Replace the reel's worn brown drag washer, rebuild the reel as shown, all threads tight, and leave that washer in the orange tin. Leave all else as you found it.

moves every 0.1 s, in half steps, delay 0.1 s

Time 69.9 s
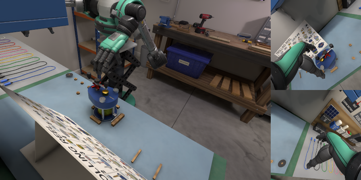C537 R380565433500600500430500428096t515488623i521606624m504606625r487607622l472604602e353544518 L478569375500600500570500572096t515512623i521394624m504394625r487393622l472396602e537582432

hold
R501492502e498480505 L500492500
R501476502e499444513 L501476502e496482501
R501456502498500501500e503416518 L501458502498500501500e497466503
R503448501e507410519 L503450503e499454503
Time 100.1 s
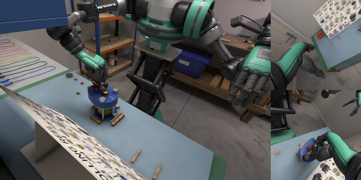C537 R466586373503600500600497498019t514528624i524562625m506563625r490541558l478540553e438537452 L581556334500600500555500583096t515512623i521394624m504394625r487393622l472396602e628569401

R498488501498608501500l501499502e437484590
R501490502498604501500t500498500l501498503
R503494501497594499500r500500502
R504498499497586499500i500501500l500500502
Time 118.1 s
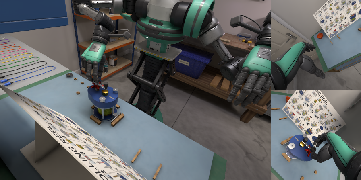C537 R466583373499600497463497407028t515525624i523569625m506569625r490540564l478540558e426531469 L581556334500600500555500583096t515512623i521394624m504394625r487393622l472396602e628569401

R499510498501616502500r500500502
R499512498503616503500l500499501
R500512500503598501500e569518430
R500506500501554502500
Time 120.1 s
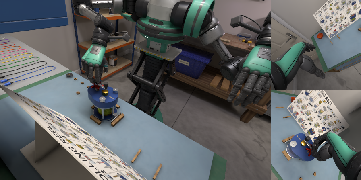C537 R467586373498600499481498402014t516532624i524560625m506563625r490540564l479540558e426532469 L581556334500600500555500583096t515512623i521394624m504394625r487393622l472396602e628569401

R499498503499414498500r500500497l500500498
R498498501499416496500r500500497l500500498
R498498501500418496500r500500497l500500498
R498498501501414497500
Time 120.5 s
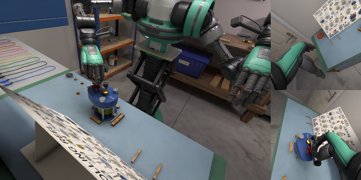C537 R466585373500600497551498414014t516532624i524559625m507563625r490540560l479540554e424531473 L581556334500600500555500583096t515512623i521394624m504394625r487393622l472396602e628569401

R498498501499404498500t500511497i499495498r500501498l500501498
R498498501499396498500
R500498500501390497500
R503498501501404497500t500506498i499496499m500496499
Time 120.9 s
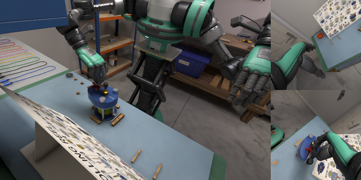C537 R466585373502600498595498468013t516533624i524560625m507563625r490541558l478541552e430537463 L581556334500600500555500583096t515512623i521394624m504394625r487393622l472396602e628569401

R504498500501446497500t500501500i500499500m500499500
R504498500502482499500t500499500i500501500m500501500l500500501
Rt499500500i500502500m500503500r500500501
R501496502501518502500t499499499i500503500m500503500
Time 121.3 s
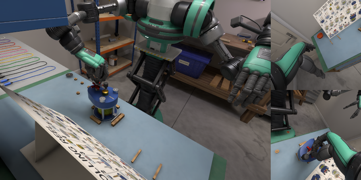C537 R466585373503600499600497502017t517530624i524560625m507563625r490541558l478541553e439537451 L581556334500600500555500583096t515512623i521394624m504394625r487393622l472396602e628569401

R500490500501562502500t499499499i500503500m500503500e451496556
R500486500501596502500t499496500i500507500m500504500r500500502l500499501e433492587
R501486502500606500500t499495500r500498503l500500502e440484588
R501490502497604499500t500497500i500505500r500498503l501498503e454476574
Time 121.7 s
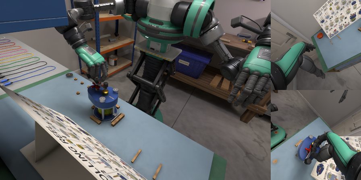C537 R466583373501600499589499455025t515527624i524566625m507567625r491541560l478541554e431536461 L581556334500600500555500583096t515512623i521394624m504394625r487393622l472396602e628569401

R503494501497596499500t500499500r500500502l501498503
R504498499497588499500r500500502l500499504
R501500497498586501500r500500502e491482516
R502500499500588500500r500500502l500500502
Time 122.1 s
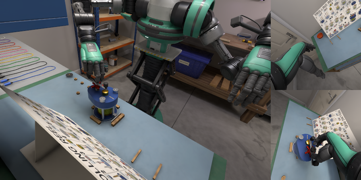C537 R466583373500600497547498412029t515525624i524569625m507569625r491539563l479539557e424531473 L581556334500600500555500583096t515512623i521394624m504394625r487393622l472396602e628569401

R502500499500588500500
R502498499498596501500r500501501
R501500497499608503500r499501501
R503502497501614502500r499501501e544504422
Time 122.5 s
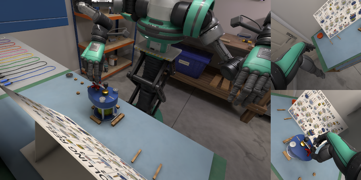C537 R467583373499600497473497404029t515525624i524569625m507569625r491540565l479539559e425530470 L581556334500600500555500583096t515512623i521394624m504394625r487393622l472396602e628569401

R501506497501616502500r500500501
R499510498501616502500r500500501
R499514498503612501500i500499500m500499500e575520419
R500510500503576503500t500504500i500496500m500495500e557508443
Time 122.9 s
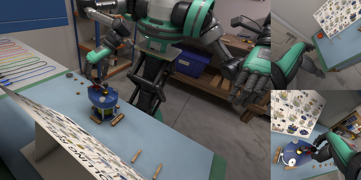C537 R466584372498600498410498456029t515525624i524569625m507569625r490540566l478539559e436533454 L581556334500600500555500583096t515512623i521394624m504394625r487393622l472396602e628569401

R501504502503532503500i500496500e525504477
Ri500496500m500495500
R499500503500498500500t500503500i500495500m499500500
R501500502500462500500t500503500
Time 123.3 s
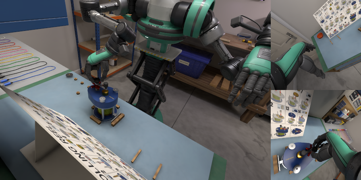C537 R466585372497600500402497479021t515528624i524564625m507564625r490540566l478539559e443534447 L581556334500600500555500583096t515512623i521394624m504394625r487393622l472396602e628569401

R503500501500418500500t500503500i500497500m500501500
R501500504500392500500t500503500i500501500e432482574
R500498504502386499500i499499499m500497499
R500498504502386499500t500506498i499496499m500495498r500500498l501501498
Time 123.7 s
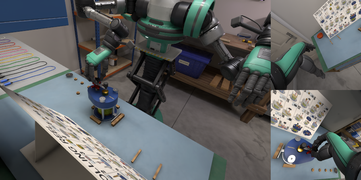C537 R467586372497600499424497435017t516531624i524561625m506565626r490540566l478539559e434532456 L581556334500600500555500583096t515512623i521394624m504394625r487393622l472396602e628569401

R499498503499386498500t500510496i499493498m500494497r500500497e456492578
R497498503499394498500m500495498r500500497l501500497
R497498503499406498500t499510497m500494498r500500497l501500498e482486537
R496498501499414498500r500500497l500500498
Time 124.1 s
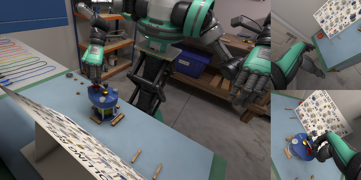C537 R467586373499600498504498400014t516533623i524560625m506563625r490540563l479539557e425530471 L581556334500600500555500583096t515512623i521394624m504394625r487393622l472396602e628569401

R498496501499416496500r500500497l500500498
R498496501499418496500r500500497l500500498
R497498499499414498500
R497498499499404498500r500501497l500501498
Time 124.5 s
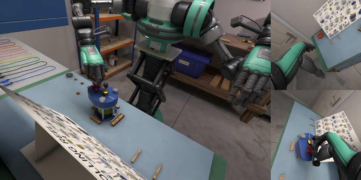C537 R466585373500600498554498416014t516533623i524560625m506563625r490540560l479540554e424531472 L581556334500600500555500583096t515512623i521394624m504394625r487393622l472396602e628569401

R498496501501394497500
R500496500501388497500
R502496499501400497500t499506498i499497499m500496499l500500499
R504496500501440497500t500502500i500499500m500499500r500500501l500500501
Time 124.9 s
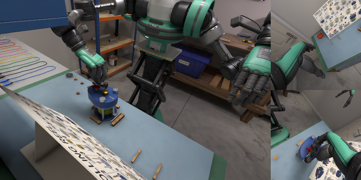C537 R466585373502600499599498485014t516532624i524560625m506563625r490541557l478540552e433537458 L581556334500600500555500583096t515512623i521394624m504394625r487393622l472396602e628569401

Rt500499500i500501500m500501500
Ri500502500m500502500l500500501
R503496501500514500500t500500499i500503500m500503500
R500490500501556502500t500499499i500504500m500503500e455496550
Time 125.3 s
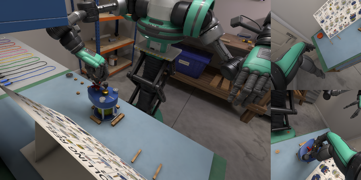C537 R466585373503600499600497501019t516529624i524561625m506564625r490541558l478540553e439537451 L581556334500600500555500583096t515512623i521394624m504394625r487393622l472396602e628568401

R499486498501594502500t500498499i500504500m500503500e434490584
R500486500498606501500e438484589
R501490502497604499500t499498500i500503500r500500502l501499502e453476577
R501494502497598499500t499498501i500503500m500501500r500499504l501499504
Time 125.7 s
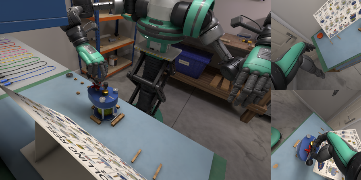C537 R466583373501600498580498440024t516527623i524565625m506567625r490541558l478540553e428535465 L581556334500600500555500583096t515512623i521394624m504394625r487393622l472396602e628569401

R502498499499590498500
R504500499500586500500r500499503l500500504
R502500499498586501500m500501500r500500502l500500502e499488503
R502498499498588501500r500500502l500500502
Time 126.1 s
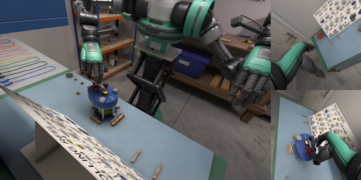C537 R467583373500600498526498404028t516525624i524568625m506568625r490539563l479539558e423529473 L581556334500600500555500583096t515512623i521394624m504394625r487393622l472396602e628569401

R501498497498596501500r500500502
R503500497499606503500
R503504497501614502500r500501501e543502423
R500506496501616502500r500501501
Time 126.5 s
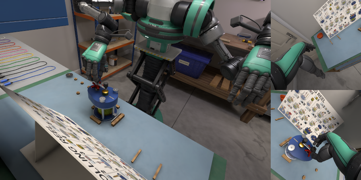C537 R467583373499600498456498410028t515525624i524568625m507569625r490539565l479539559e426529467 L581556334500600500555500583096t515512623i521394624m504394625r487393622l472396602e628569401

R499510496501614502500
R499512498501614502500e576520416
R499510503503582503500e559512442
R501504504503536503500
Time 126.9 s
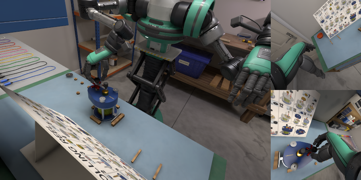C537 R466585372498600499407498464028t515525624i524568625m507569625r490540566l479539559e439532450 L581556334500600500555500583096t515512623i521394624m504394625r487393622l472396602e628569401

hold
hold
R498500501500500500500i500501500
R497502499t500504500i500497500m500496500
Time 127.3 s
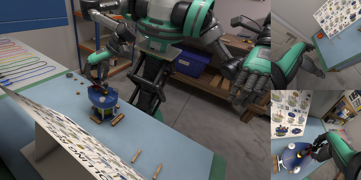C537 R466585372497600500402497479028t515525624i524568625m507569625r490540566l479539559e443533447 L581556334500600500555500583096t515512623i521394624m504394625r487393622l472396602e628569401

Ri500494500
R498500501500494500500t499504500i500497500m500496500
R501498502499460498500t499504500i500497500m500496500
R501498502500424500500i500497500m500496500
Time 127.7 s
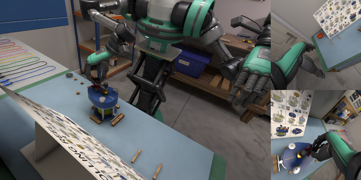C537 R466586372497600500403497474020t515529624i524564625m506565625r490540566l479539559e442533447 L581556334500600500555500583096t515512623i521394624m504394625r487393622l472396602e628569401

R500498504500406500500t500504500m500501500e438484567
R500500504500402500500t500502499i500501500m500499499
R499500503499400498500t500507498i499500500m500497499r500500498l500500499
R499500503499400498500t499511496i499496498m500494498r500500497l501500497e457492571
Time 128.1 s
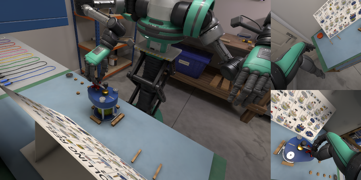C537 R466586373498600498442497419017t516531624i524563625m506564625r490540566l479539559e431530459 L581556334500600500555500583096t515512623i521394624m504394625r487393622l472396602e628569401

R497498503499402498500t499511497
R496498501499408498500t499508498i500497499m500496499
R497496499499442498500t500502499i500499500m500499499r500500501l500500501
R497498499497478499500t500499500i500501501m500501500
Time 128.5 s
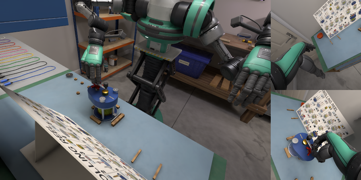C537 R466586373500600498505498400015t517532624i523562624m507563625r491540563l479539557e424529472 L581556334500600500555500583096t515512623i521394624m504394625r487393622l472396602e628569401

Rt500498500i500502500
R500496500500506500500t499498500i500503500m500502500r500500501l500500501
R500492500502540499500t499497500i500503500m500503500
R502486499500578500500t499497500i500503500m500504500e515490466
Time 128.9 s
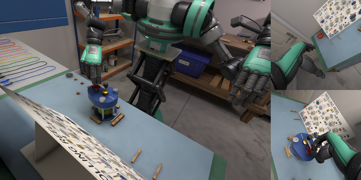C537 R466585373500600497508497400019t517530624i524564625m507564625r491540564l479539558e424529473 L581556334500600500555500583096t515512623i521394624m504394625r487393622l472396602e628569401

R504486499498596501500t499497500e526490447
R504492499498598501500t499497500i500502500r500500501l500500501e536496434
R501498497500600500500e548502425
R501506497501600502500
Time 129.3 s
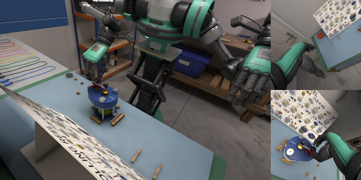C537 R466583373499600497448497415026t516526624i524567625m507568625r491540565l479539559e428528464 L581556334500600500555500583096t515512623i521394624m504394625r487393622l472396602e628569401

R499510498501600502500
R500514500501592502500e564520434
R500508500501558502500
R501504502503522501500
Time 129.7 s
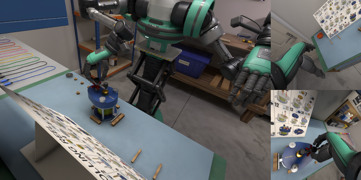C537 R466585372498600499403497475028t516525624i524568625m507568625r491540566l479539559e440532449 L581556334500600500555500583096t515512623i521394624m504394625r487393622l472396602e628569401

hold
hold
R500498500t499502500i500499500m500498500
R502496499498500501500t499504500i500497500m500496500
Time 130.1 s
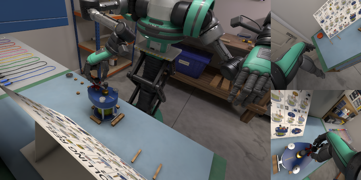C537 R466586372497600500402498479028t516525624i524568625m507568625r491540566l479539559e443532447 L581556334500600500555500583096t515512623i521394624m504394625r487393622l472396602e628569401

Rm500496500
R500498500498492501500t500504500i500496500m500496500
R500500500500454500500t500503500i500497500m500496500
R501500502500412500500t500503500i500496500m500496500e440482560
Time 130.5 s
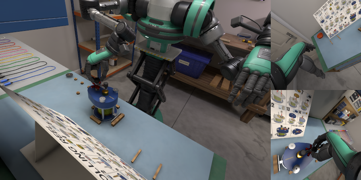C537 R466585372497600499403497477020t515529624i524565625m507564625r491540566l479539559e442532447 L581556334500600500555500583096t515512623i521394624m504394625r487393622l472396602e628569401

R501500504500390500500t500499500i500501500m499500500
R501500504500386500500t500504499i500500499m500499499
R501498502500386500500t501509497i499497499m500496498r500500497l500500497e447492583
R499498503501388497500t501512497i499495499m500494498l501500497
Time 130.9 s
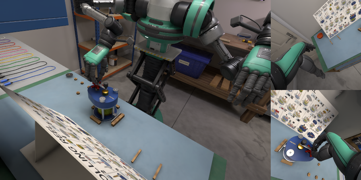C537 R466585373498600498452497412017t515531624i523563624m506563625r491540566l479539559e429529462 L581556334500600500555500583096t515512623i521394624m504394625r487393622l472396602e628569401

R498498501499398498500t500510497r500500497e474484553
R498498501499412496500m500494498r499500497l501501498
R498498501499418498500t499510497m500494498l500500498
R498498501501420497500r500500497l500500498
